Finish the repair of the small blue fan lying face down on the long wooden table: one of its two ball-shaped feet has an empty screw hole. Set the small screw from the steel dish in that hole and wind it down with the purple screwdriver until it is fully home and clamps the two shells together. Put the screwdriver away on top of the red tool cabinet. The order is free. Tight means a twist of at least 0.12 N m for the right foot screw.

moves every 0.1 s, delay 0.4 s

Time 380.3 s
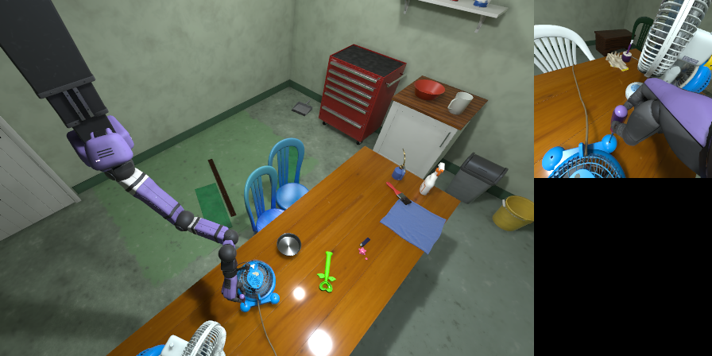C549 R470811339540592494469507405001t518531621i516563622m507532570r492528565l483531556e400768415

R500500499500480498500
R501499499500480499500
R501500500500480499500
R500500499501481499500
R500501500501481499500
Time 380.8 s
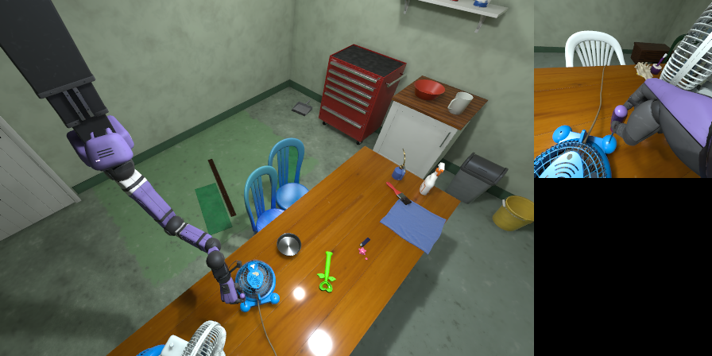C549 R470811339541591509508506401001t518531621i516563622m507532570r492528565l483531556e384777414

R501500500501481498500
R501501500501480498500
R501500499501480499500
R502500498501477499500
R502501499501473499500
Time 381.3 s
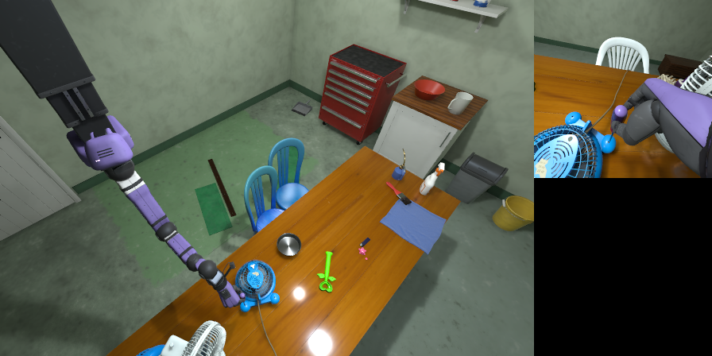C549 R470810339536591522542505409001t518531621i516563622m507532570r492528565l483531556e376779407

R501500499501471499500
R502500499501470499500
R501500499501478499500
R501500500501490499500
R499503502
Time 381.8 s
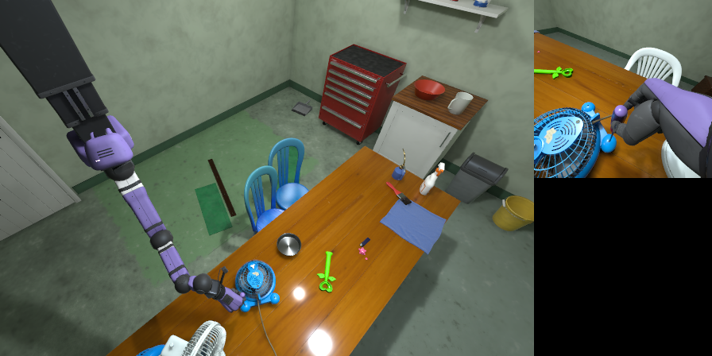C549 R471811340525591534576504435001t518531621i516563622m507532570r492528565l483531556e377771392

R500502500
R500501499
hold
hold
hold
